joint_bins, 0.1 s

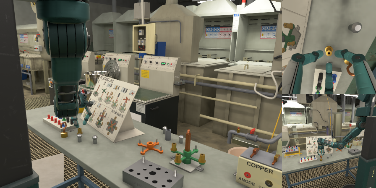R joints -66 36 73 -41 -101 -106, 345 422 59, 0 0 -100, -95 32 0, 34, tips 0 -26 152, 22 13 152, -22 12 152. Torso joints 718. Base. Camera -225 -583 491, 70 68 -24, 70 -71 1

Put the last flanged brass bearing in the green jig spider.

128 127 125 129 132 131 59 128 128 128 128 128 128 128 128 128 128 128 128 128
